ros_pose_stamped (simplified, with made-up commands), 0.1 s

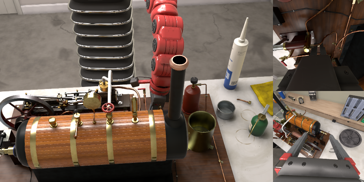R 749 -206 1315, 60 51 -62, 54 -83 -16, 80. L 685 277 935, 10 -19 -98, 99 11 8, 9. Camera 1370 286 1782, -69 -5 -72, -5 100 -3
right_pose: {position: {x: 0.7493, y: -0.2055, z: 1.3151}, orientation: {x: -0.873, y: -0.222, z: -0.389, w: 0.190}}
right_gripper: {position: 0.0800}
left_pose: {position: {x: 0.6855, y: 0.2771, z: 0.9346}, orientation: {x: 0.668, y: 0.737, z: -0.039, w: 0.102}}
left_gripper: {position: 0.0087}

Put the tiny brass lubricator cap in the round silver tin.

right_pose: {position: {x: 0.7492, y: -0.2054, z: 1.3151}, orientation: {x: -0.873, y: -0.222, z: -0.389, w: 0.190}}
left_pose: {position: {x: 0.6845, y: 0.2777, z: 0.9391}, orientation: {x: 0.668, y: 0.736, z: -0.040, w: 0.102}}
left_gripper: {position: 0.0075}
